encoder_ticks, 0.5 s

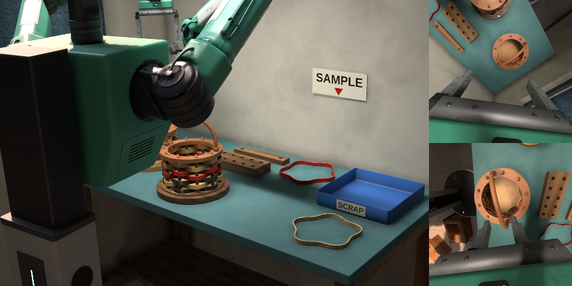R joints 127 6 -124 100 -47 60 -26, 496 43 290, -9 4 -100, 99 10 -8, 40. L joints 122 41 -108 81 113 -97 71, 648 296 444, 0 0 -100, -57 82 0, 110. Torso joints 677. Base. Camera -890 -1016 746, 77 55 -32, 57 -82 -4
3498,2114,636,3186,1519,2728,1747,40,3438,2519,817,2965,3331,940,2861,110,677,0,0,2048

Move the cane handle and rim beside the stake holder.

3484,2046,610,3210,1432,2660,1777,40,3437,2518,817,2964,3331,940,2861,110,677,0,0,2048
